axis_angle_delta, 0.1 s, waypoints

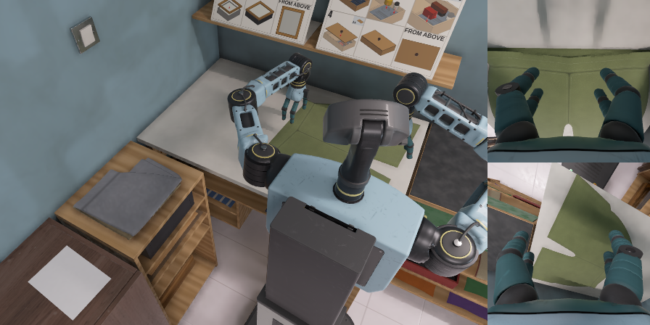R 374 -20 274, -1 0 -100, -46 89 0, 112, tips 19 -66 131, 19 66 131, -19 66 131, -19 -66 131. L 574 374 100, 0 0 -100, 100 -4 0, 88, tips 19 53 133, 19 -51 133, -19 -51 133, -19 51 133. Base. Camera -476 -71 1072, 55 36 -75, 54 -84 -2

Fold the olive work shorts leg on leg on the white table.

right position: 3.0 -0.1 -2.2; rotation: 0.05 -0.05 1.00 6.1; ring: 0.0 0.0 0.0
left position: 0.0 -0.2 -0.8; rotation: -0.40 0.16 -0.90 0.8; gripper: 7.7; thumb: 0.0 -0.7 0.0; index: 0.0 1.0 0.0; middle: 0.0 1.0 0.0; ring: 0.0 -1.0 0.0
